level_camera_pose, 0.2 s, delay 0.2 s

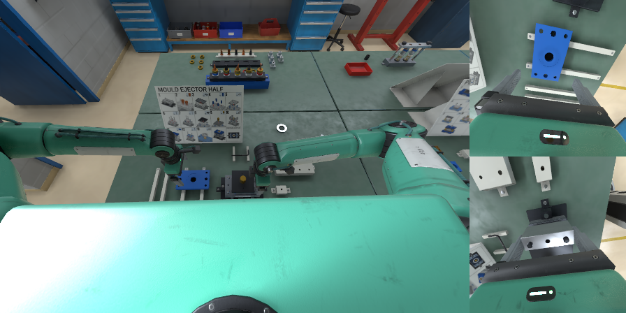R 98 629 231, 0 100 0, 2 0 -100, 96. L -222 615 270, 0 100 0, 2 0 -100, 110. Base. Head -2 61. Camera 750, 0 88 48, 100 0 0
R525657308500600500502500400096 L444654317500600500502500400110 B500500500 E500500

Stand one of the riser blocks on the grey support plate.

R525659308500600500502500400086
